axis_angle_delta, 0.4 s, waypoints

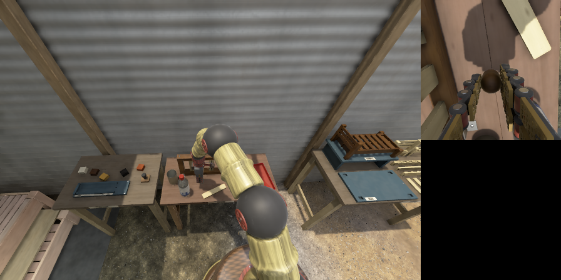R 645 156 78, 0 0 -100, -98 20 0, 26. Camera 60 182 1082, 67 -11 -73, -15 -99 0

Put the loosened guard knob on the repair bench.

position: -0.2 -0.4 -4.4; rotation: 0.01 -0.13 0.99 5.9; gripper: 1.7
